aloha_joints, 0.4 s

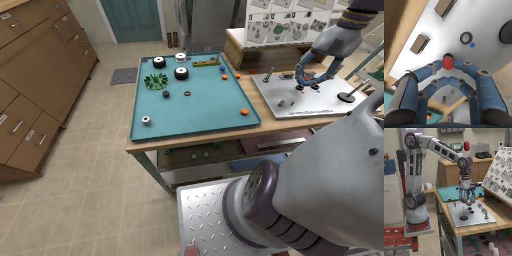R joints 39 4 115 0 61 104, 639 -264 57, -1 0 -100, -79 -61 0, 18, tips 19 -17 146, 18 17 146, -18 6 143, -18 -6 142. Torso joints 156. Base. Camera 318 179 317, 57 -9 -81, -16 -99 0
[0.684, 0.072, 2.007, -0.003, 1.069, 1.807, 0.14, 0.019, -0.017, 0.146, 0.018, 0.017, 0.146, -0.018, 0.006, 0.143, -0.018, -0.006, 0.142, 0.156, 0.000, 0.000, 0.000]

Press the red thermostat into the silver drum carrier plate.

[0.685, 0.088, 2.042, -0.003, 1.019, 1.805, 0.03, 0.019, -0.003, 0.141, 0.018, -0.002, 0.139, -0.018, -0.001, 0.139, -0.018, 0.001, 0.139, 0.156, 0.000, 0.000, 0.000]
